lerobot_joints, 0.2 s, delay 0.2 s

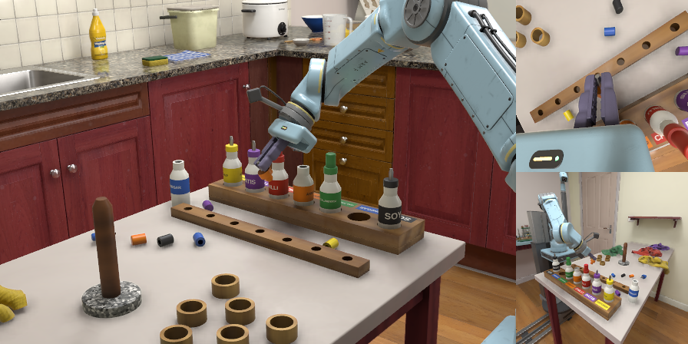R joints 36 52 17 72 14 78 48, 670 -157 141, 25 68 -69, 93 -38 -4, 6. Torso joints 525. Camera -103 737 506, 63 -71 -31, -76 -65 -3
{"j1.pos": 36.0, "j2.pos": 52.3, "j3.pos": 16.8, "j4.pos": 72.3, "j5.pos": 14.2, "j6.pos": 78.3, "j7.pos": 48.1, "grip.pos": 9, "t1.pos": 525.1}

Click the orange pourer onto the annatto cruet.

{"j1.pos": 46.2, "j2.pos": 59.3, "j3.pos": 23.8, "j4.pos": 63.7, "j5.pos": 13.9, "j6.pos": 94.6, "j7.pos": 36.2, "grip.pos": 0, "t1.pos": 525.1}
